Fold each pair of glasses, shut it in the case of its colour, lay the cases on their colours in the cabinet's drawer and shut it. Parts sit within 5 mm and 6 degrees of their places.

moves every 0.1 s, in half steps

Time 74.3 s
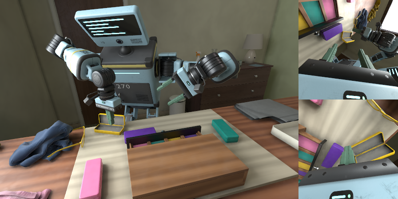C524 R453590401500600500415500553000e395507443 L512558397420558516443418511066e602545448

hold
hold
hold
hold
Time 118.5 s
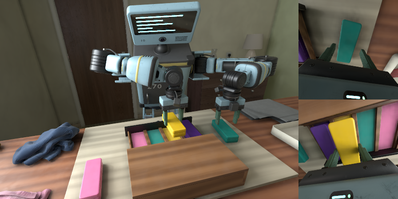C524 R523592397500600500402500479057e450523417 L588600408500600500600500505076e651543453

R503548495
R503546495
R502536498
R500526500
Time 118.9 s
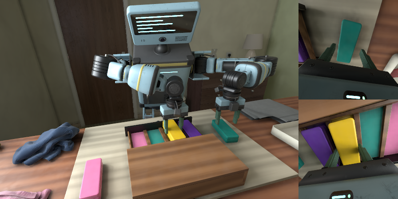C524 R523601396500600500402500479057e451529415 L588600408500600500600500505076e651543453

R498518500
R500514500
hold
R500502500
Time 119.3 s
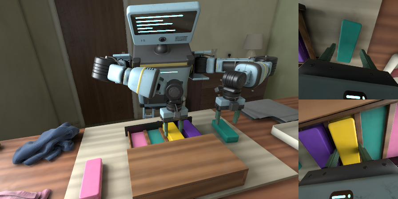C524 R523604396500600500402500479058e451530415 L588600408500600500600500505076e651543453

hold
hold
R500502500500500500510
R500502500502500500507
hold
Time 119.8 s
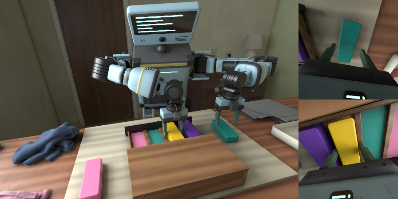C524 R523604396500600500402500479064e451531415 L588600408500600500600500505076e651543453

hold
R500492500 L498506500
R500480500 L496518499
R500460500 L495530497500498500500
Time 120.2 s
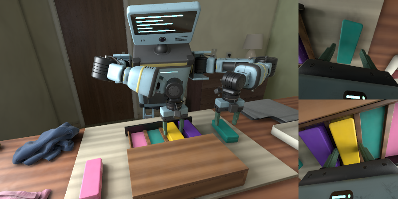C524 R523603396500600501402500479064e451530415 L588602408500600500600500505076e651544452

R500440500 L495536495
R500438500 L497534496
R500454500e501470508 L500528500
R500476500 L500518500
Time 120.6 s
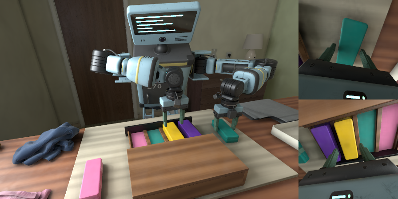C524 R523591396500600500402500479064e450524417 L587609407500600500600500506076e651547451

R500490500
hold
hold
hold
L500500500500500500478
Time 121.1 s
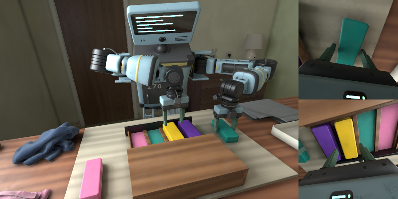C524 R523590396500600500402500479064e450523417 L587610407500600500600500506076e651547451

hold
hold
hold
R498500498498500500511 L500498500
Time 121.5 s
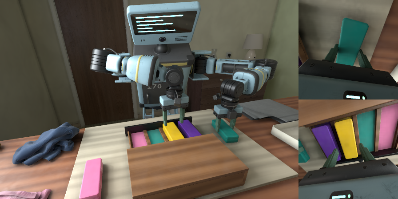C524 R523590396500600500402500479065e450523417 L587610407500600500600500506058e651547451

R489500491 L500486500500500500495
R475500483 L500468500
R451500468 L500440500
R431500455 L496420499
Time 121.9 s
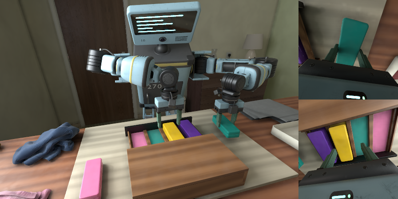C524 R516590391500600500402500479075e446523417 L587600407499600500600501506058e651545452

R418500445 L483418496e490462487
R413502443500498500500 L467430495500498500500
R413502442 L440454490500496498500
R413500442 L417476485500496500500
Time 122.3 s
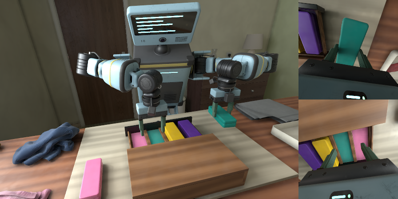C524 R500590380500600500402500478075e434526419 L580588406500600500600500508058e646538446

R413500442e463504509 L403492483500496500500
R413500442 L399498484500494500500
R413500442 L397500484500494500500
R413502442 L397500482500494500500
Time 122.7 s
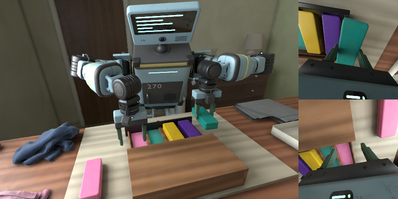C524 R478590366500600500402500478075e426528421 L556587402500600500599500512058e630536431

R413500442 L397498482500494500500e410486448
R415500441500498500500 L397498482
R413500442 L397496484498496502500
R415500443 L397498484498494502500
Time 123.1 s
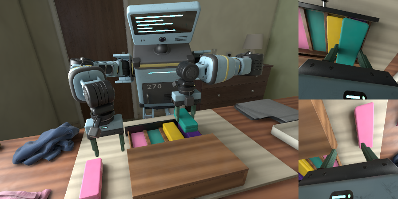C524 R460590353501600500403501477075e423531421 L533587398500600500599500516058e610534421

R424502448 L397498482500494500500
R435508457 L397498482500494500500
R458530472 L401498484
R478550485 L411498486498496502500e412494494
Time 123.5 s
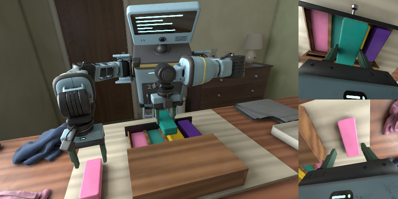C524 R448592346501600500403501477075e426536420 L514587395501600501598499519058e588534416

R493548495 L434498489
R498530498 L458498492
R502512500 L483498496500498500500
hold
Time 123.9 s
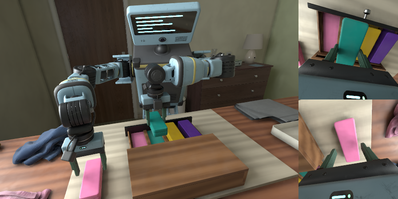C524 R447600345500600500403500477075e426539419 L504587393500600500598500522058e578533416

hold
hold
L500512498
L499528496
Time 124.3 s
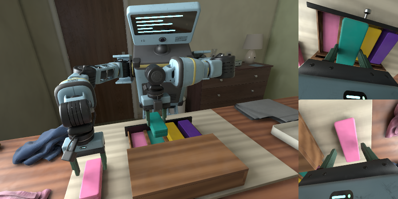C524 R447600345500600500403500477075e426539419 L504588393500600500598500522058e578534416

L501542494
L503550494
L501552494
L500548498
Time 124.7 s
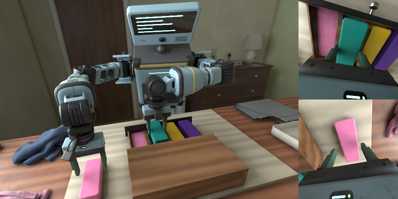C524 R447600345500600500403500477075e426539419 L504598392500600500598500522058e578540415

L500536500
L500524502
L500514500
L500510500
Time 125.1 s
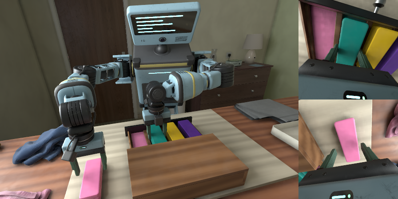C524 R447600345500600500403500477075e426539419 L504604392500600500598500522058e578543415

L500506500
hold
hold
L500500500500500500510
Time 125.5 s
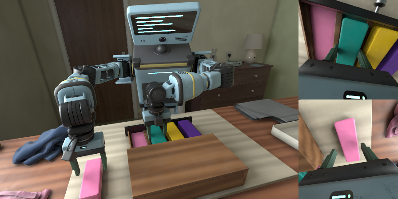C524 R447600345500600500403500477075e426539419 L504605392500600500598500522058e578543415

L500500500500500500507
hold
hold
R498506500 L500494500
